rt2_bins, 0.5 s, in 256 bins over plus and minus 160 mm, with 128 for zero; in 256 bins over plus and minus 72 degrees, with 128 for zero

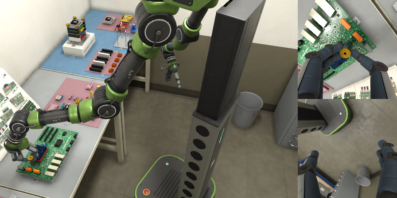R 293 -377 800, -26 18 -95, 83 -46 -31, 126, tips 0 -75 146, 12 74 147, -12 74 147. L 483 594 942, -8 -14 -99, 52 84 -16, 17, tips 0 15 145, 12 -18 146, -12 -19 147. Base. Camera -332 883 2000, 39 -60 -70, -83 -56 2

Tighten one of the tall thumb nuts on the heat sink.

0 128 128 128 128 128 128 0 128 128 128 128 128 128 128 128 128 125 128 128 127 128 217 189 128 135 128 128 122 128 128 124 128 128 128 128
